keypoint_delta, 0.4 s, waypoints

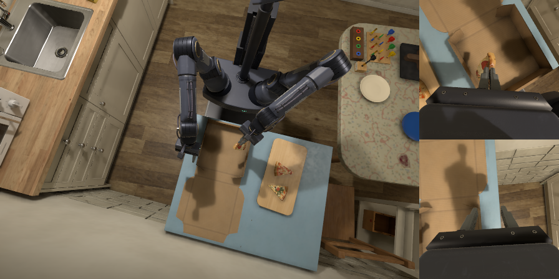R -111 987 99, -11 88 -46, -97 0 24, 53. L 164 990 183, -36 88 -31, -66 0 75, 2. Base. Camera 1969, 0 98 20, 100 0 0

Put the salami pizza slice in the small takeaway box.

R500500500500500500500500500 L481563522498500502504500496 B500500500
